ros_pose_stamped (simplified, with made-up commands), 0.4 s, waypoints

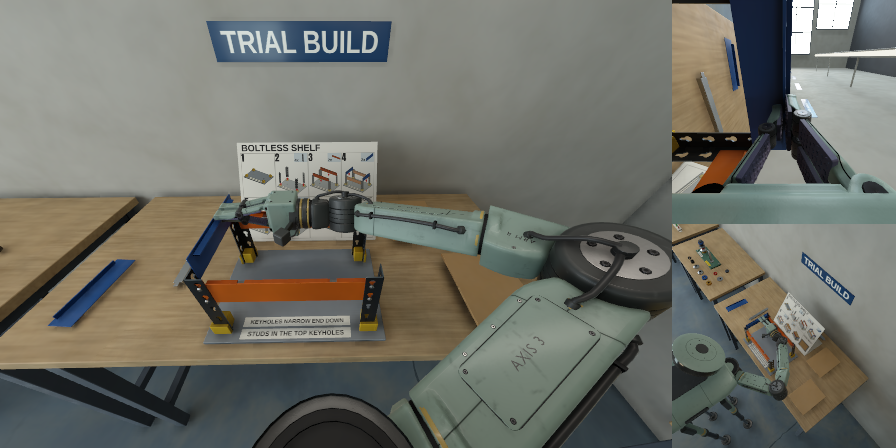R 618 212 223, 1 100 0, 0 0 100, 2. Base. Head -2 40. Camera 241 -3 505, 77 -2 -64, -3 -100 0
pose: {position: {x: 0.6180, y: 0.2124, z: 0.2232}, orientation: {x: 0.003, y: 0.707, z: 0.708, w: 0.003}}
gripper: {position: 0.0024}
base: {forward: 0.0000, left: 0.0000, turn_left: 0.000}
head: {pan: -0.030, tilt: 0.693}

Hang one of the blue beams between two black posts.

pose: {position: {x: 0.6182, y: 0.2124, z: 0.1867}, orientation: {x: 0.004, y: 0.707, z: 0.707, w: 0.003}}
gripper: {position: 0.0000}
base: {forward: 0.0000, left: 0.0001, turn_left: 0.000}
